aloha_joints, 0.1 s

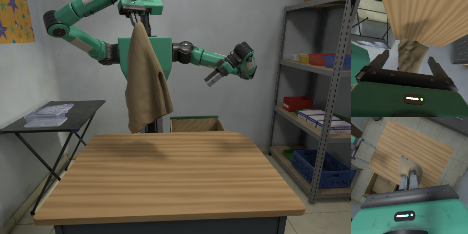R joints 115 24 -69 102 -84 96 -131, 522 -6 1385, 43 25 -87, 55 -84 3, 5. L joints 49 66 -33 103 122 -87 -59, 525 315 1138, -4 -76 -65, 100 -6 0, 110. Torso joints 686. Base. Camera 1657 87 1347, -95 6 -32, 6 100 -2
[0.854, 1.148, -0.570, 1.796, 2.137, -1.522, -1.034, 1.00, 2.015, 0.422, -1.208, 1.782, -1.463, 1.668, -2.292, 0.05, 0.686, 0.000, 0.000, 0.000]

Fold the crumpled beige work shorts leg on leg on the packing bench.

[0.844, 1.141, -0.569, 1.808, 2.142, -1.510, -1.031, 1.00, 2.001, 0.447, -1.182, 1.793, -1.427, 1.670, -2.371, 0.00, 0.686, 0.000, 0.000, 0.000]
